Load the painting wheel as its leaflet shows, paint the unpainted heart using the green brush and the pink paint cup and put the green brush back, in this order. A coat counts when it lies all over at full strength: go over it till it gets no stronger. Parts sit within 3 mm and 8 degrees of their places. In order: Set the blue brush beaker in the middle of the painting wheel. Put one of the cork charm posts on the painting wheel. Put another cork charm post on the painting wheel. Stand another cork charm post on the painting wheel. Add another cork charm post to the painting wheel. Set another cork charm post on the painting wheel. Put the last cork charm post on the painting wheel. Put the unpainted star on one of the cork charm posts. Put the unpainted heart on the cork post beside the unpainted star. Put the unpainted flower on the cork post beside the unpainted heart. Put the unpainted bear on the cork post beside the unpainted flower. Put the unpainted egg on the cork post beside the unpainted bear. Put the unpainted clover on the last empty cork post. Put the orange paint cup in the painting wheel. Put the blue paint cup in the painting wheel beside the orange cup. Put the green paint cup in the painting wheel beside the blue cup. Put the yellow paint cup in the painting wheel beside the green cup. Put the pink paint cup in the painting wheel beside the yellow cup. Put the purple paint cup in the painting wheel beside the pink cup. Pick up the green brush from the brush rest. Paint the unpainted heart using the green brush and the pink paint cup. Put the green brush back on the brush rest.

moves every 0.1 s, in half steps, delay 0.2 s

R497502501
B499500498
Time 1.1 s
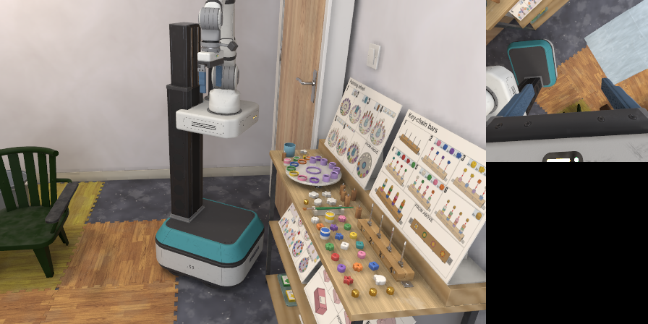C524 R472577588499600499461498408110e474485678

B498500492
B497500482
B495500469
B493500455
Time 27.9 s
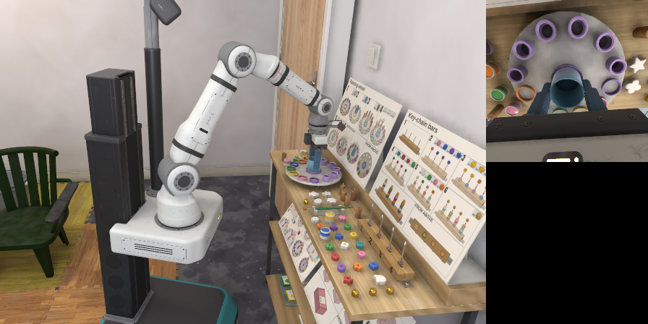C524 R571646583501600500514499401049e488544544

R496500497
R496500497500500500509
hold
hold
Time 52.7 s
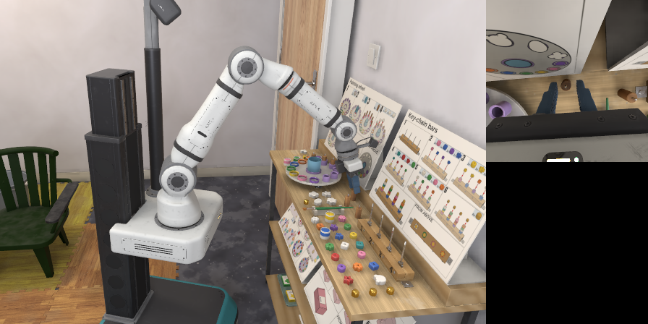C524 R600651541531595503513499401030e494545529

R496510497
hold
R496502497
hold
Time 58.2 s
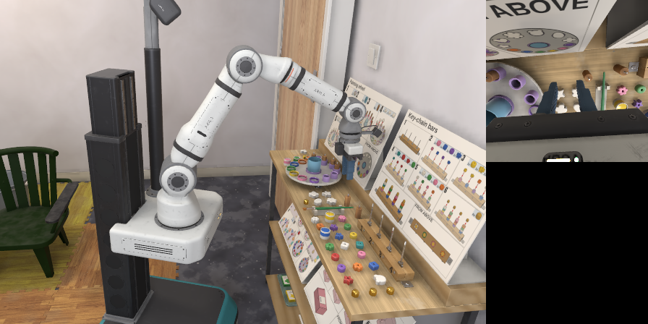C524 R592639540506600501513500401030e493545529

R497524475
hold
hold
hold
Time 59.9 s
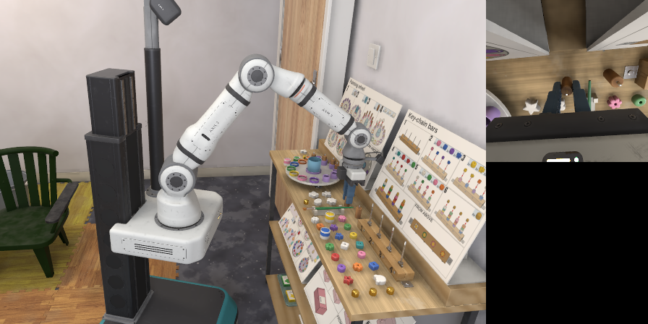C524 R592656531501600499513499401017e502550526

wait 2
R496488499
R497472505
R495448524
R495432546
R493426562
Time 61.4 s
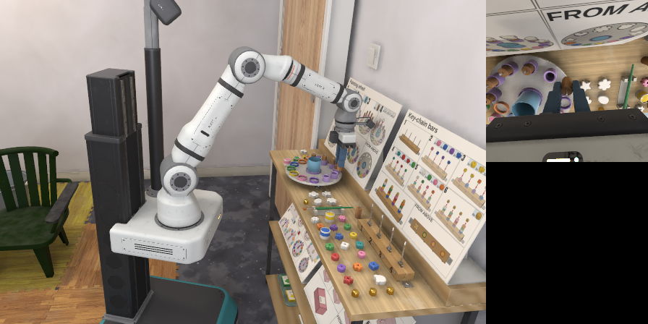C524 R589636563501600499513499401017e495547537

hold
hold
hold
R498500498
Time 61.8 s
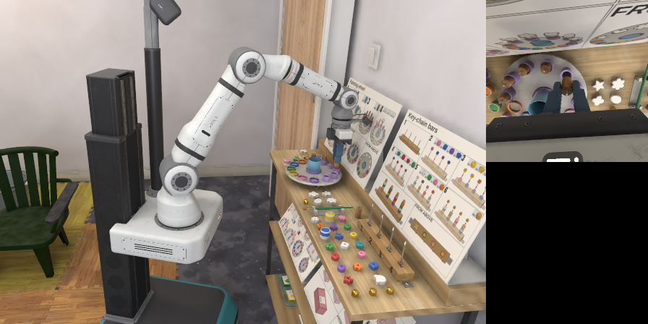C524 R589636569501600499513499401017e495547539

R498502498
R496510499
R492520498
R492530498
R494534499
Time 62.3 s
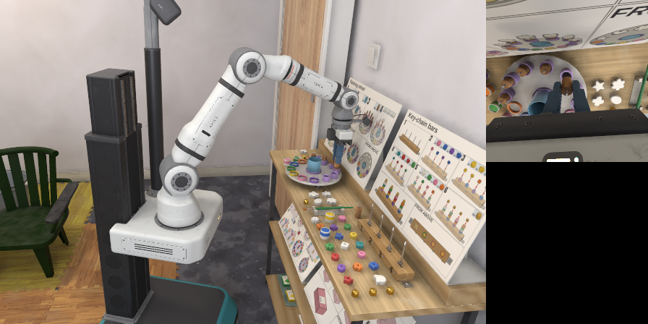C524 R589637569501600500513499401017e496547540

R498534500
R498532498
R496526497
R496522497
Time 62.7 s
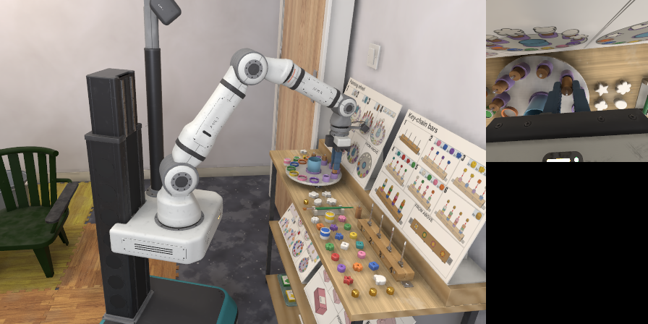C524 R588643569501600500513499401017e497548540

R496514497
hold
hold
R496502499
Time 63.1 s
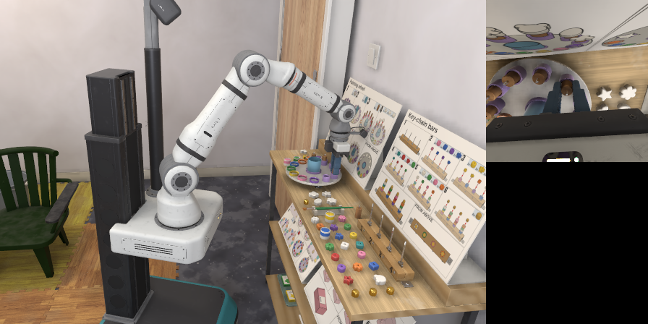C524 R588647569501600500513500401017e499549541

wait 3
R496502499500500500510
R496502499500500500509
hold
R496502499
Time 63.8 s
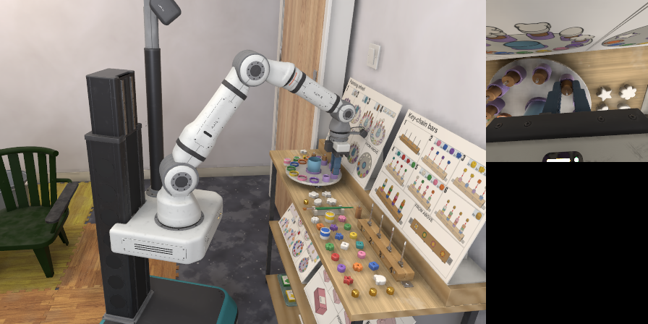C524 R588647569501600499513499401023e499549541

R496496499
R496482497
R499464496
R500450492
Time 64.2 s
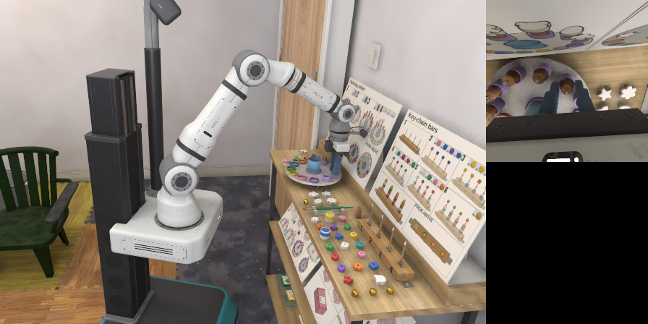C524 R588647569501600499513499401026e498549541

R500452478500500500504
R505470448500500498500
R509490418501500496500
R512500402501500494500
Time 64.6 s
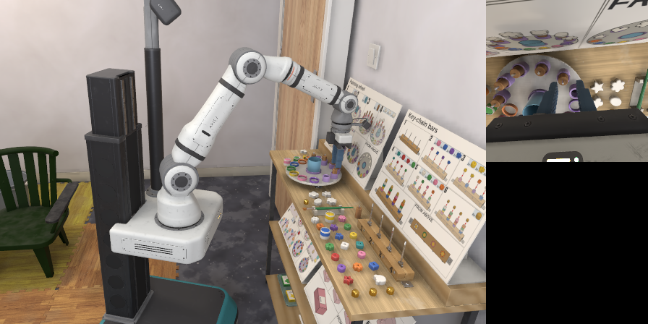C524 R589638566501600499513499401030e496547539

R513500397501500494500
R511502394501500494500
R512502392501500494500
R511500394501500494500
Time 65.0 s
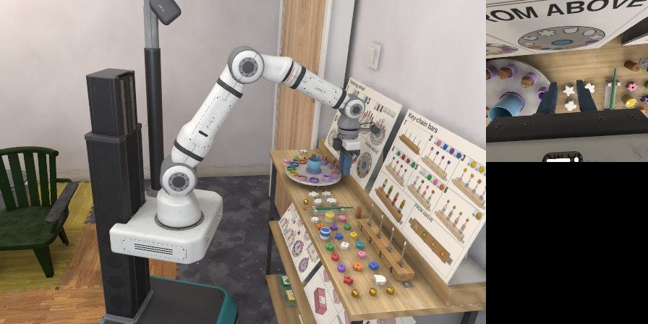C524 R591638547504600500513500401030e495546532

R511504394501500494500
R511512396499500494500
R511522408499500494500
R507532434
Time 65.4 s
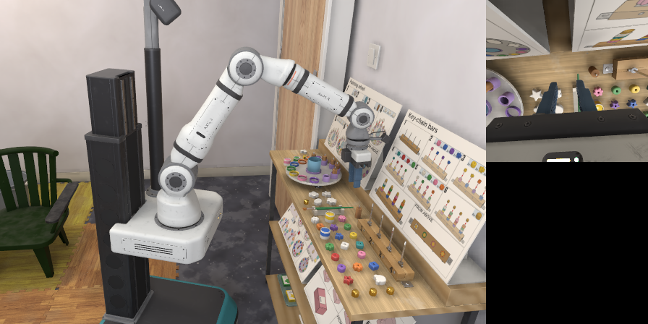C524 R594638525508600501513500401030e495545524

R502532460500500498500
R500518482
R497504493
hold
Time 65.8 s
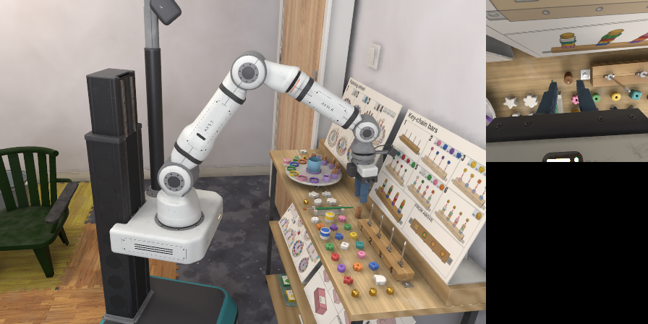C524 R596644513511599501513500401030e497547519

hold
R496510497
R495520497
R495534495
R495540495
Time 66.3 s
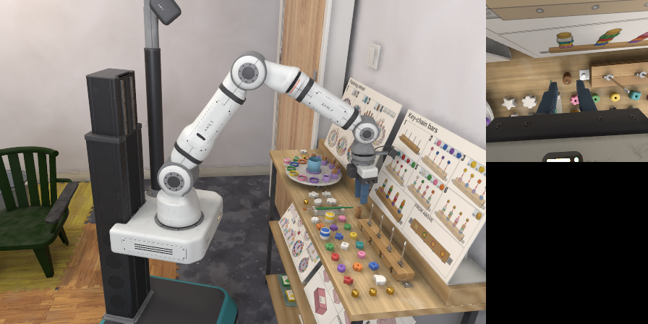C524 R596644513511599501513500401030e498547518

R496542497
R496536497500500500484
R496526499
R496514497
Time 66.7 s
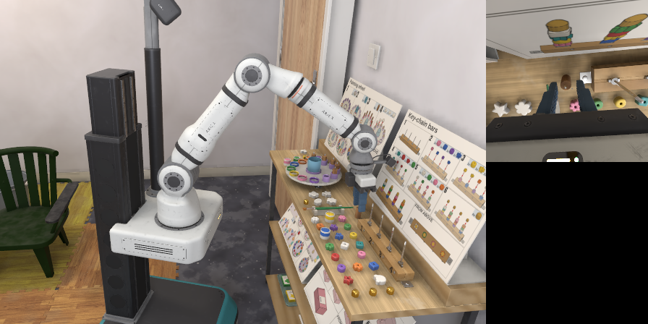C524 R596652513511599501513500401030e500549518

hold
R496502497
hold
hold
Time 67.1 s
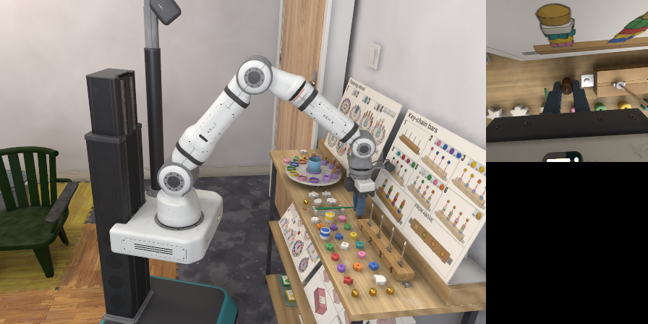C524 R596655513511599501513499401017e502550518

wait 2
R496488501
R494470507
R489444524
R483428545
R475424564
R470434576
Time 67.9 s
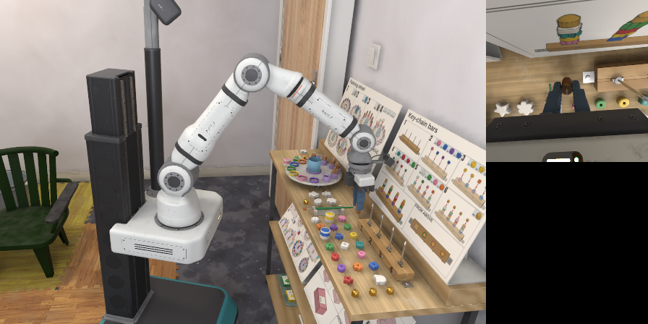C524 R595650515511599501513499401017e499548519

R468460585
R467480593
R463494599
R463498599
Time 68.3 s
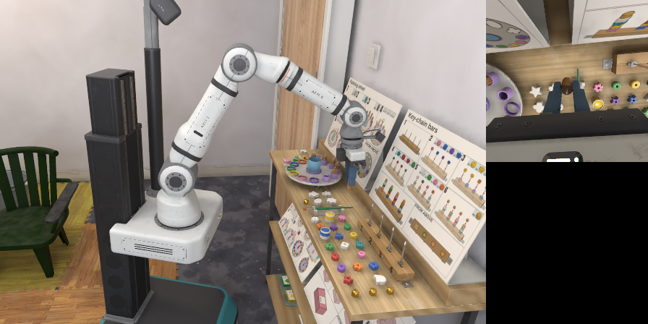C524 R590637530511599500513499401017e489543525

R463500599
R467502593
R473500570
R481500543
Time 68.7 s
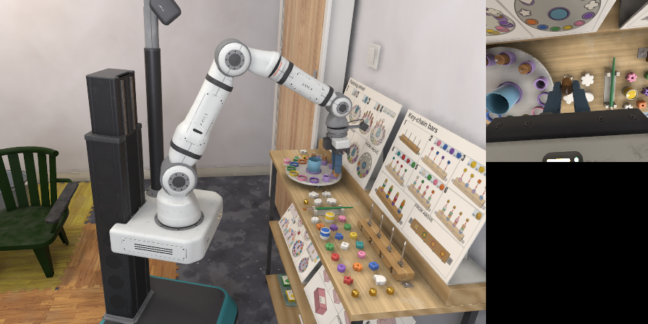C524 R583636551511599501513499401017e484541531

R490500518
R495500505
hold
hold
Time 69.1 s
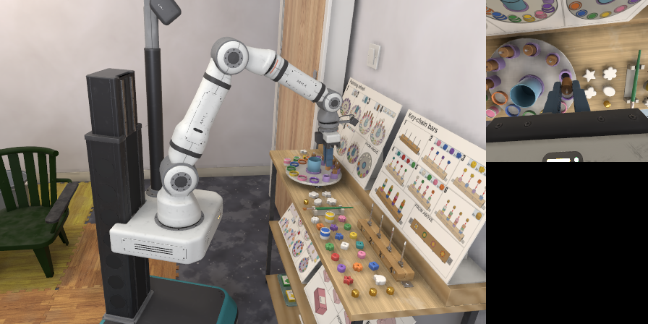C524 R579636562511599501513500401017e482540534

R496510499
R498520502
R498530502
R498534500
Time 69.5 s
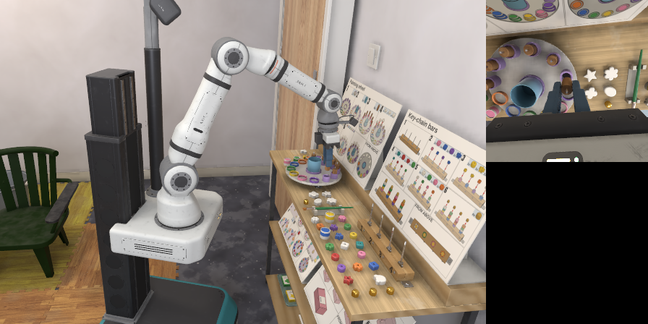C524 R579637562511599501513500401017e483540535

R496534497
R496530497
R496526497
R498522498
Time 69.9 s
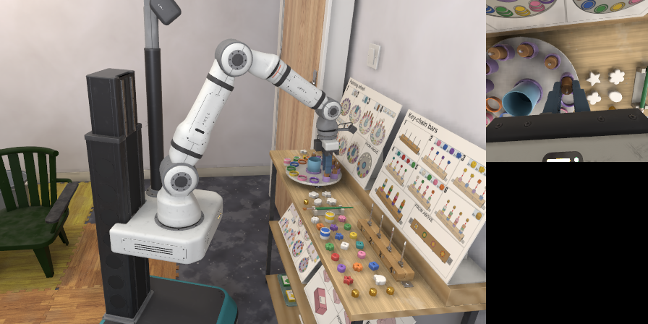C524 R579644563511599501513500401017e485541535

R498514498
hold
hold
R496502499
hold
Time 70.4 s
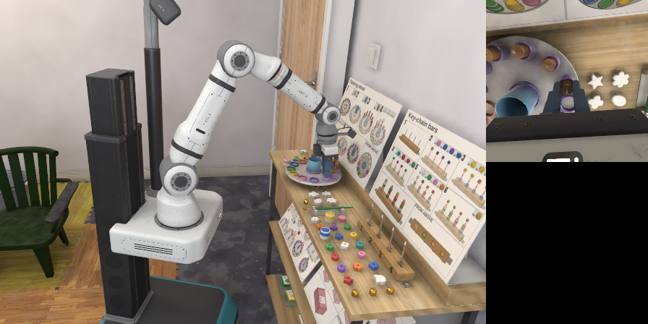C524 R579647563511599501513500401017e487542536

hold
hold
R496502497500500500510
R496502497500500500509
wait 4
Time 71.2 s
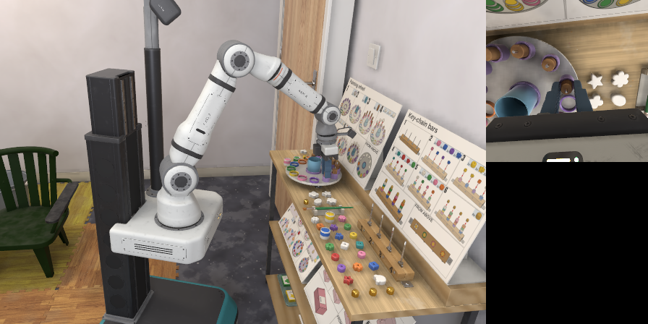C524 R579647562511599501513500401026e487542536

R498496500
R498482498
R497464493500494498518
R496450481503478496500
R494454468505462497500
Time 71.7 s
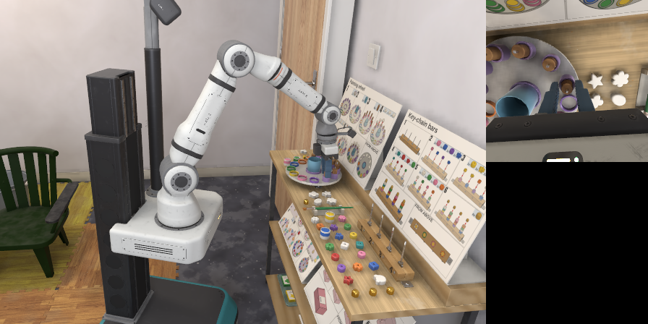C524 R579646563511599501513500401026e487542536

R495474454505446495500
R494506448506434491500
R495542446504432489500
R494562452504440491500
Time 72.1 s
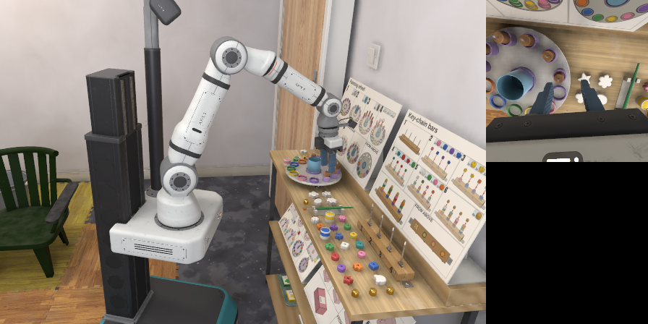C524 R579638557512599506536501407044e481539532

R495560466502456492500
R496540479501474494500
R496518491
R496506497
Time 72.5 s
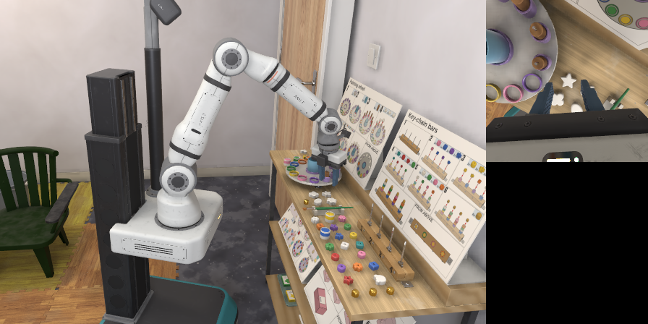C524 R578648548514598514571500429044e484540528

hold
hold
R498514498500496500500
R500530498500492500500
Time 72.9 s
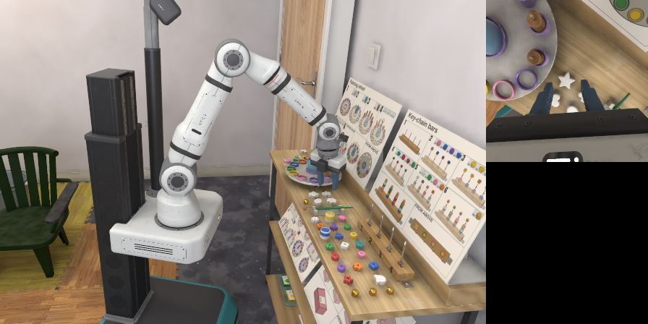C524 R578650547515598515574499433044e485540528

R498546498
R498548498502496500482
R496536497
R498518498500500500500
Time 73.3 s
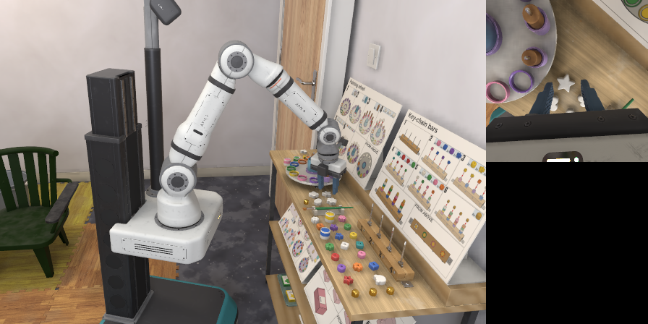C524 R579656547514598515576499435044e488542528

hold
hold
hold
hold
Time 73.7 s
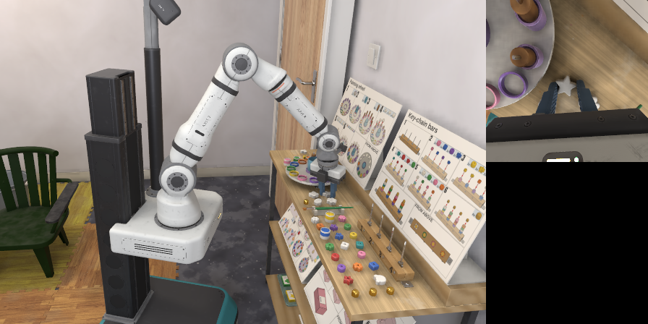C524 R579660547514598515576499435031e491543528

R496492499
R496472499
R496436499
R495410503
R495402525500506500500
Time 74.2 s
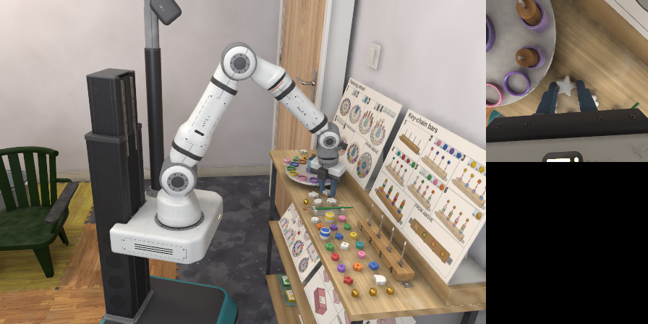C524 R579656547514598515576499436031e489543528

R493414552500510500500
R492442578500516500500
R491470594502520500500
R489490604502522500500
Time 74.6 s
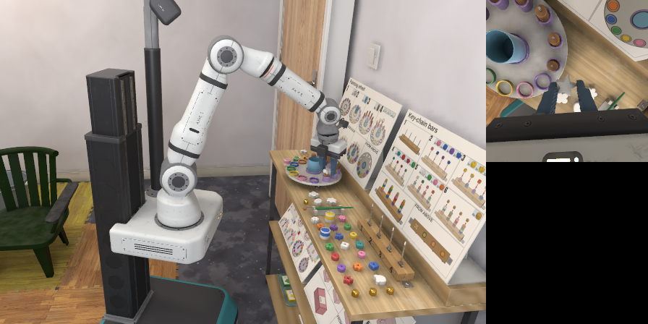C524 R578638554515598514573499432031e480539529

R488498608500522500500
R488500608500522500500
R488500608502522500500
R489502606502522500500
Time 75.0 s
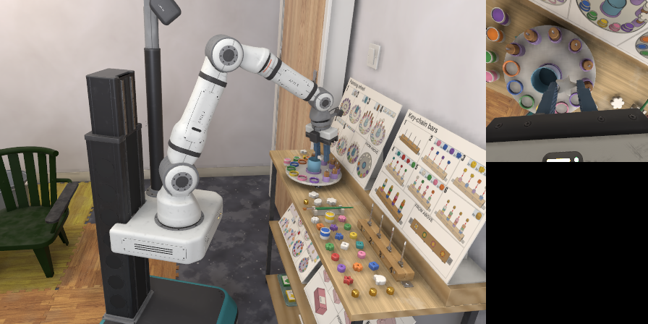C524 R576635576517598511562499421031e478539535

R490502600502520498500
R490512578500516498500
R494518550502510498500
R495516524502506500500
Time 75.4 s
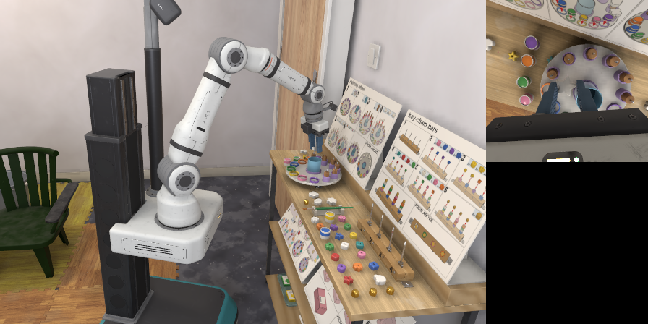C524 R575636598519598510549499413031e481541544

hold
hold
hold
R498502498
R498504500500504500500
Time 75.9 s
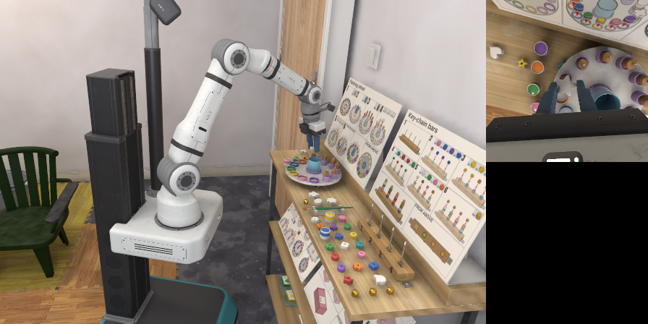C524 R574638603519598509546500411031e483543548

R500508502500510500500
R498510502
R498510500
R496508497
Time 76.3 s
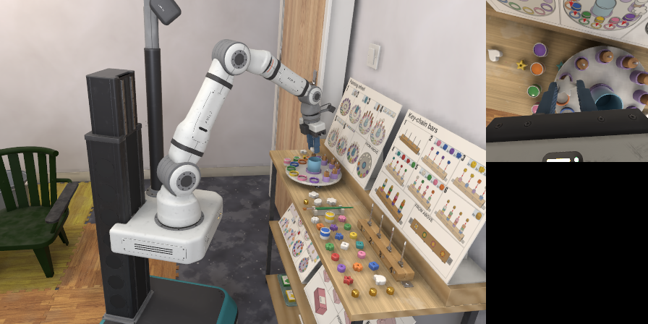C524 R574640603519598509542500409031e483543548

R498508498
R496510499
R496510499
R496506499
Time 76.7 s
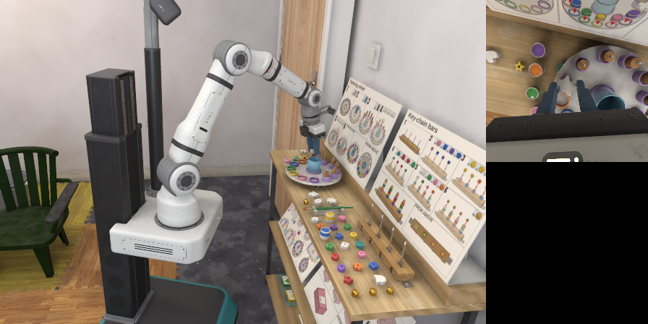C524 R575642603519598509542500409031e484543549

R498504498
hold
R496502497
hold
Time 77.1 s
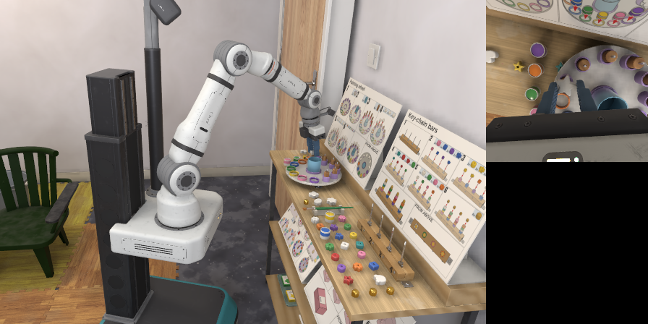C524 R574643603519598509542500409031e485544549

hold
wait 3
R496502499500500500510
R496502499498500500509
hold
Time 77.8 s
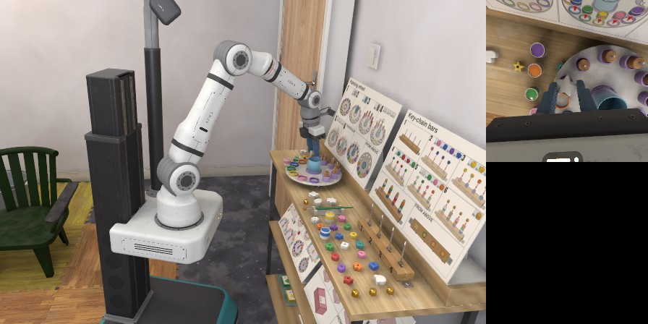C524 R574643603519598509542500409031e484544549

hold
R498498498
R498488500502502500500
R498472502502504500500
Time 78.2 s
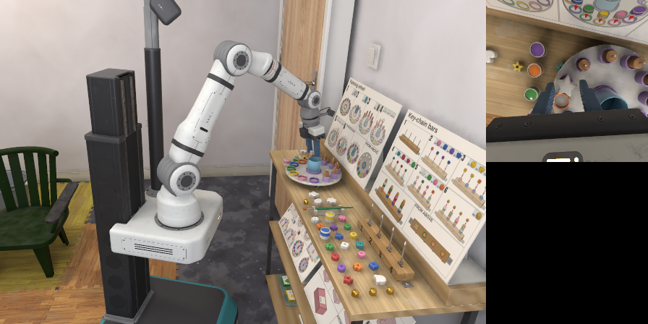C524 R574643603519598508542499409040e485544549

R495466513502518502500
R494472531503540505500
R493486552504560509500
R491494562504574511500
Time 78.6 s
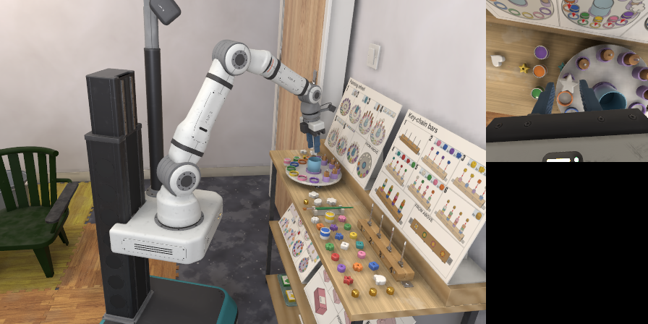C524 R574638605519598507534501406040e484543549

R490498567504582511500
R490500569502584509500
R492500568500584508500
R492500568501584506500
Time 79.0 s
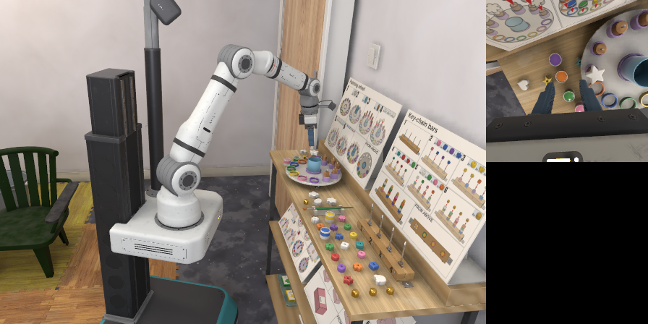C524 R573637618514599502481504402040e487547557

R490504567501584506500
R488508569499584504500
R490532567497584504500
R491566565496582501500
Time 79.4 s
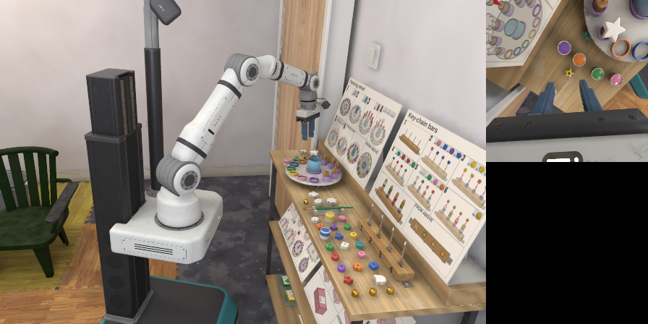C524 R572637632508600495429502429040e493556568

R492578551496568499500
R493564535496546499500
R495534515498524498500
R495516505
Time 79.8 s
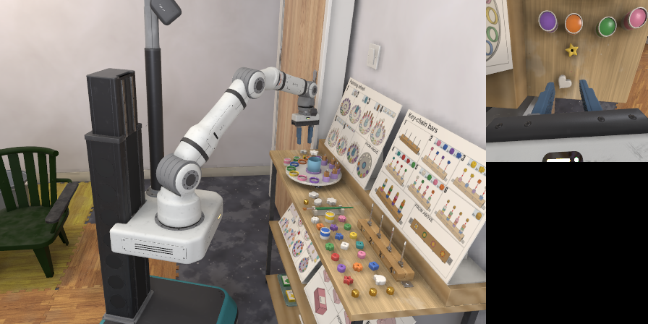C524 R571649645503599489403500474040e499569580

hold
R495500497502500500500
hold
hold
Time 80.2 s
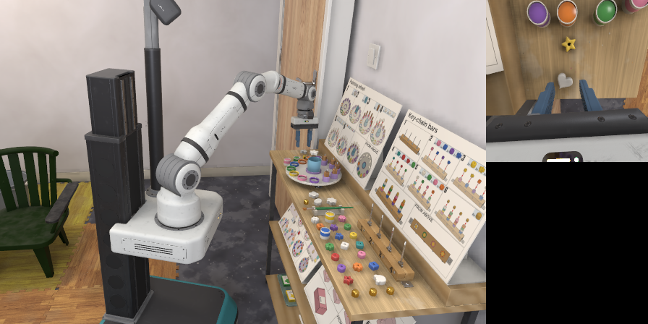C524 R571653647503599489402500480040e500572583

R496506497
R498518500
R498532502
R498540502500500500481
